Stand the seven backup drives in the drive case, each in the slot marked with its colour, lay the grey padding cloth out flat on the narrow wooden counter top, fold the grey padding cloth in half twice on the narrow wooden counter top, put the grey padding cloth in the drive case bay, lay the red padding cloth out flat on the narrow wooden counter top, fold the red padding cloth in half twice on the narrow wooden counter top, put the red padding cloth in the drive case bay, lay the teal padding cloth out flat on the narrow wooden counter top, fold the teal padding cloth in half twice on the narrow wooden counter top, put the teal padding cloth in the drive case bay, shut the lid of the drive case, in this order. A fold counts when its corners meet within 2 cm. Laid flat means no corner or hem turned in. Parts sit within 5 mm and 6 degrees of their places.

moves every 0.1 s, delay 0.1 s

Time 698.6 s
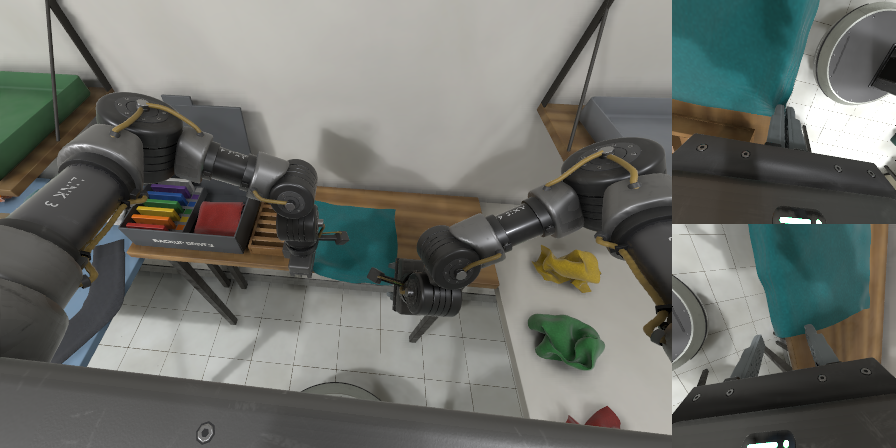C554 R535664327486583553508447584057e596572318 L484666334501600504490504401002e431566337 E506554

Re537534471
Re535536466
Re530536464
Re525535463
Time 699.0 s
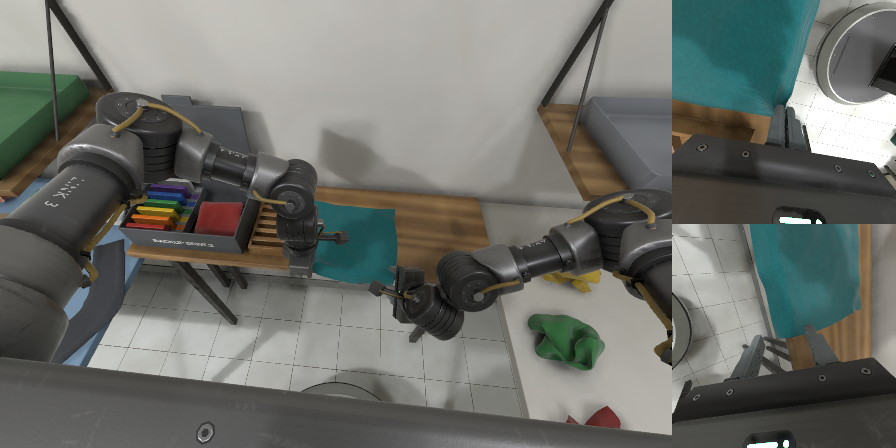C554 R535666327485578561507440579057e608586307 L484666334501600504490504401002e431566337 E506554

Re519534463
Re515533463
Re511531463
Re507529464
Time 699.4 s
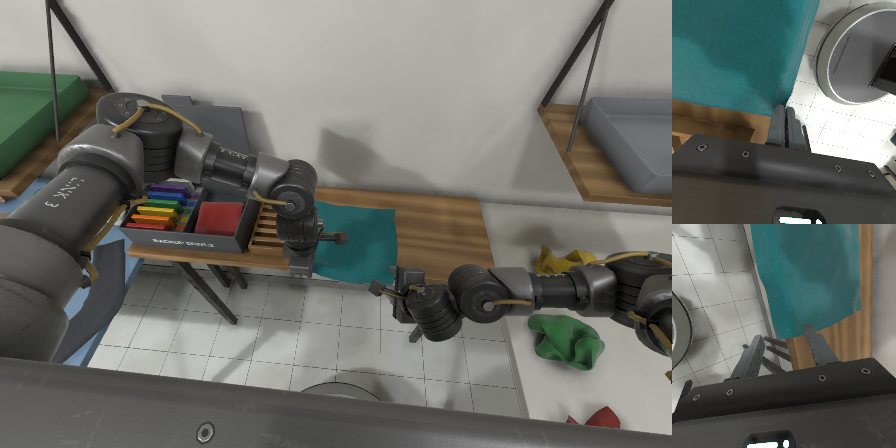C554 R536666326485578561507440580057e618605287 L484666334501600504490504401002e431566337 E506554

Re503528464
Re499527464
Re496526465
Re493525466
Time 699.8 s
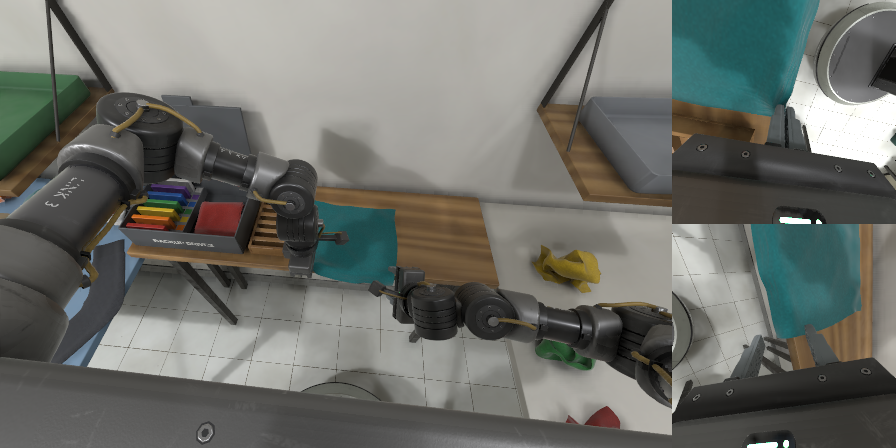C554 R535666326485578560507440580057e619614275 L484666334501600504490504401002e431566337 E506555

Re490524466
Re487523467 L500500500
Re484522468
Re480522468
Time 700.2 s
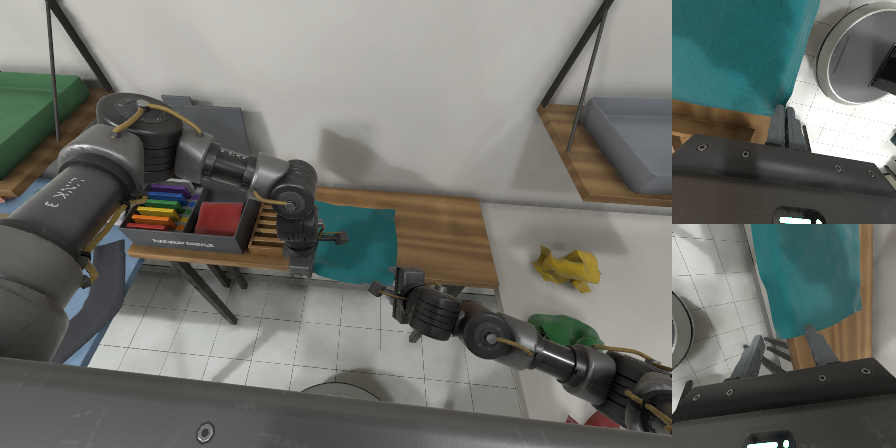C554 R535666326485578560507440580057e614625260 L484666335501600504490504401002e431566337 E506554

Re476521468
R500499502501500500503e475518472
R499503502505500501500e492506489
R500507503510499501505
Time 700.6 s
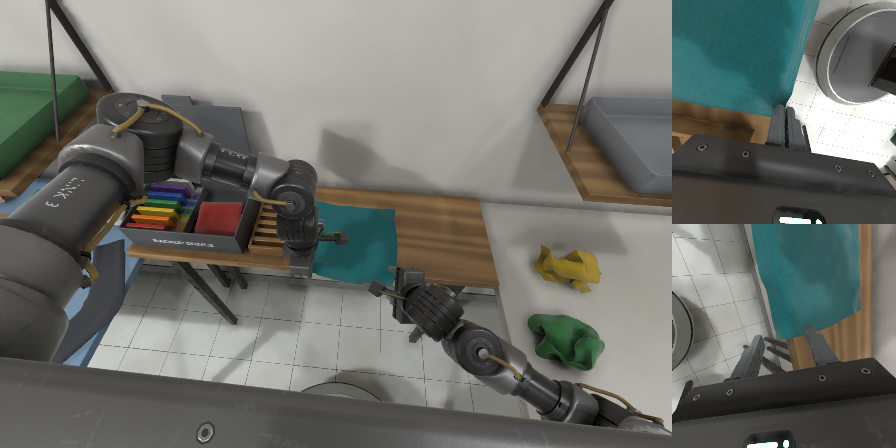C554 R535666326484578560507440580057e604634246 L484666334501600504490504401002e431566337 E506554

R503509505510499500500
R502508507507499500500
R501506509
R500505510
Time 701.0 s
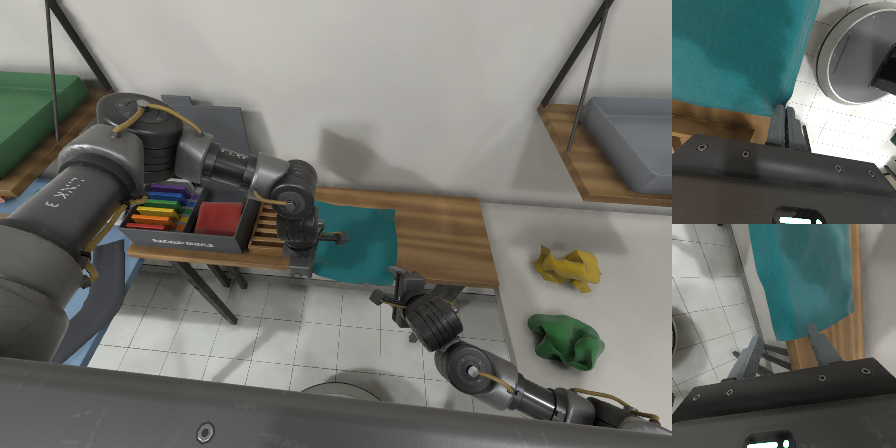C554 R535669328483571569507431572062e606633247 L484666334501600504490504401002e431566337 E506554

R501502510
R501501510
R501500508
R500500505
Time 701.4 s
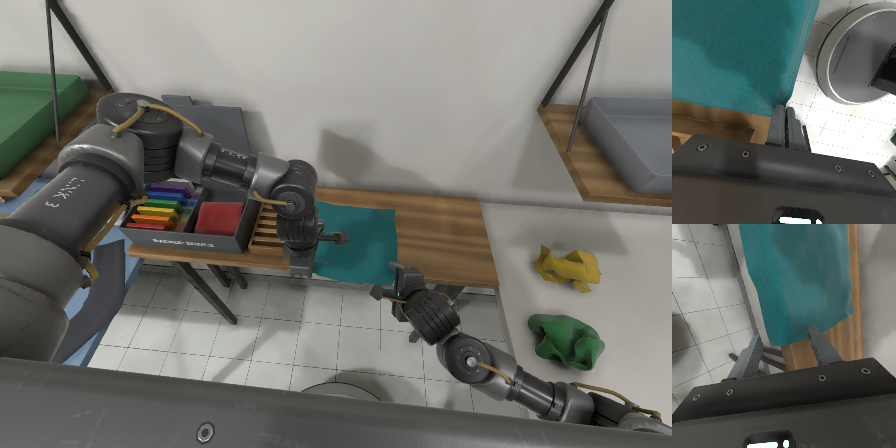C554 R536670332483570569507431572062e607632248 L484666334501600504490504401002e431566337 E506554

R500499502
R500499501
hold
hold
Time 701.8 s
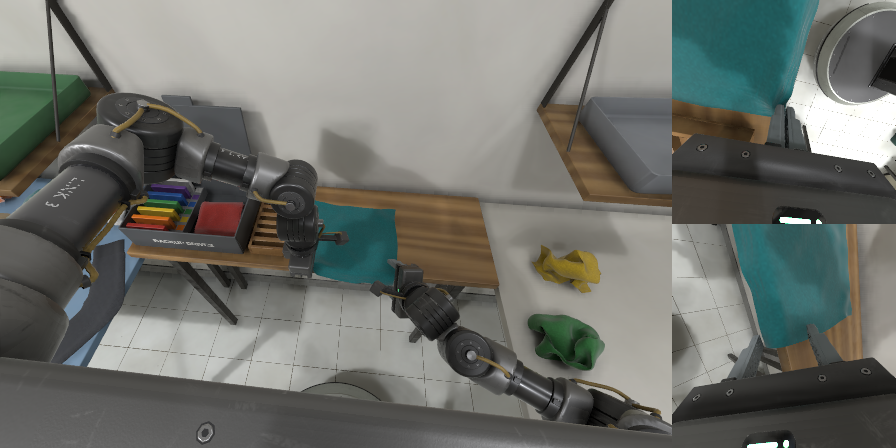C554 R536670334483570569507431572062e607632249 L484666334501600504490504401002e431566337 E506554

hold
R499500499503500500496
R499500499506500500492
R499501497510500499500
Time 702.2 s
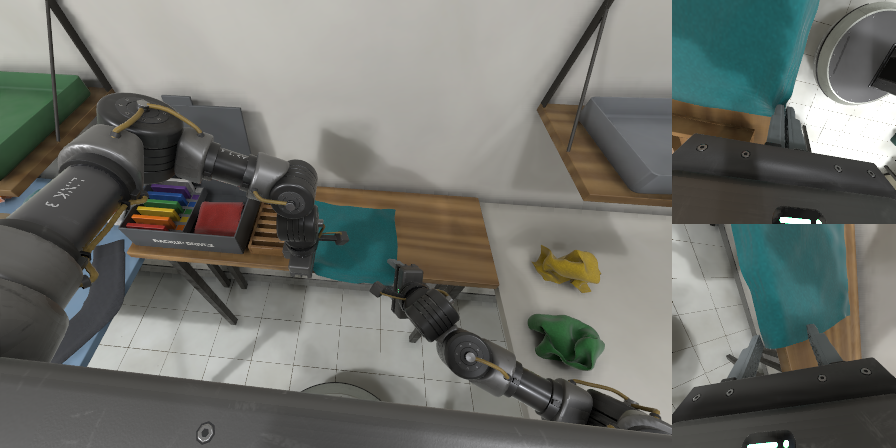C554 R536670333483567572507428569058e606633249 L484666334501600504490504401002e431566337 E506554

R500500497514500499493e493505489
R500500496516500498500
R500499497518501498497
R500499498518501498500
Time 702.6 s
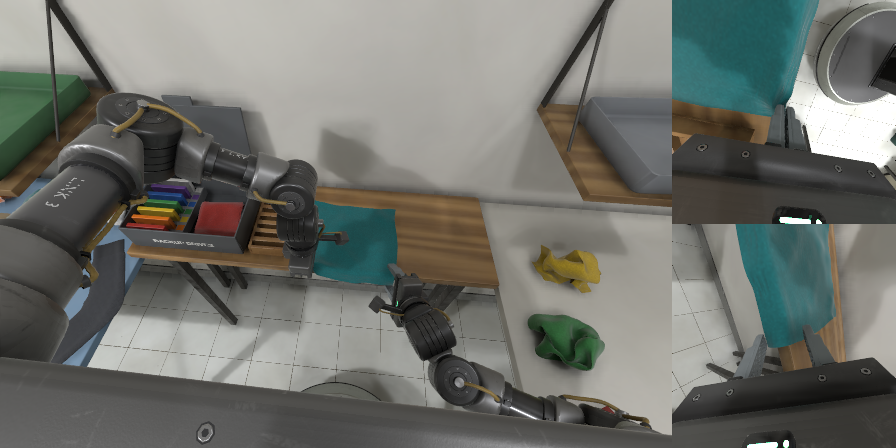C554 R536670332484551584505415552048e603635243 L484666334501600504490504401002e431566337 E506554

R500499498517500498500
R500498498515500498500
R500497499512500499500
R500496499
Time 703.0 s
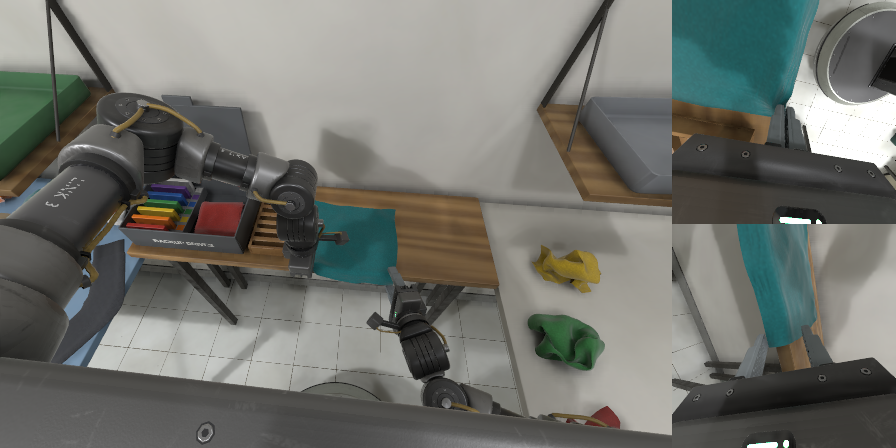C554 R536669332485534593503406535048e601636239 L484666334501600504490504401002e431566337 E506554

R500496498503500500500
R500496497
R500496496
R499496496
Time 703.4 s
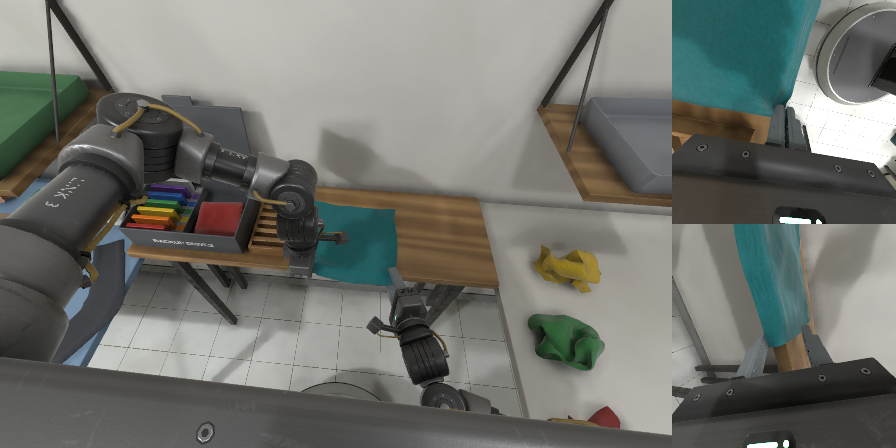C554 R536668331485530594503405531048e600637238 L484666334501600504490504401002e431566337 E506554

R499496496
R499496497
R500496497
R500496497
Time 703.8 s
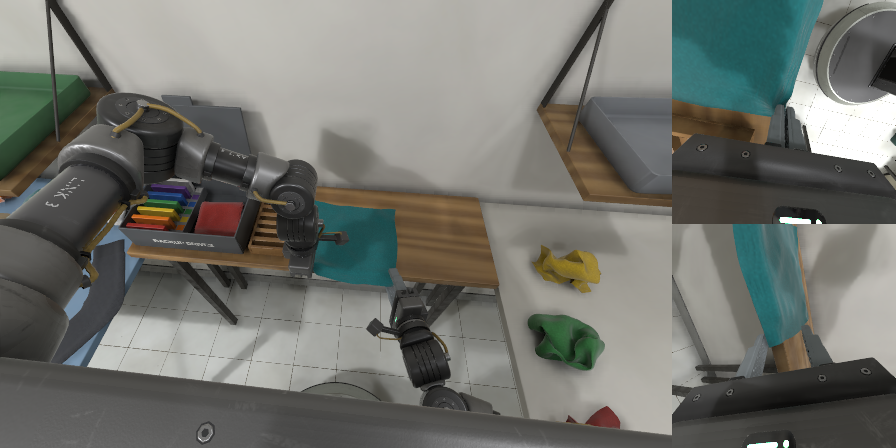C554 R535666329485530594503405531048e601637237 L484666334501600504490504401002e431566337 E506554

hold
hold
hold
R500499500500500500496
R500498499500500500491
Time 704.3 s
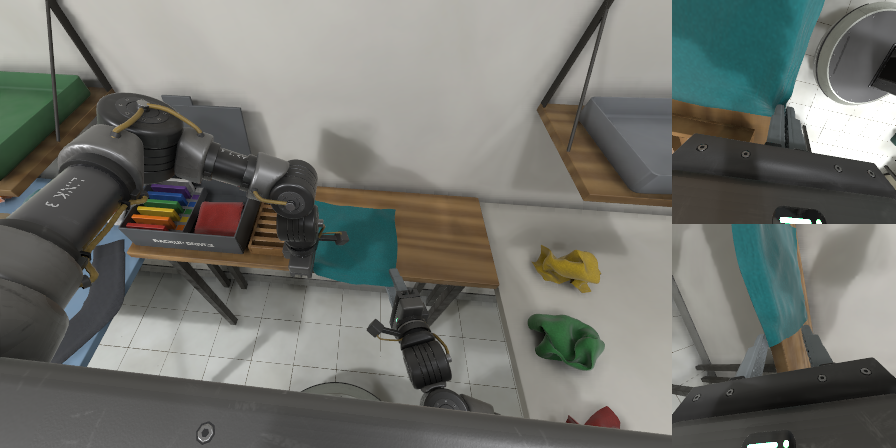C554 R536665329485530594503405531048e601637236 L484666334501600504490504401002e431566337 E506554

R500497498
R499496497500500500497
R499496497e501500501
R499496497e501499501
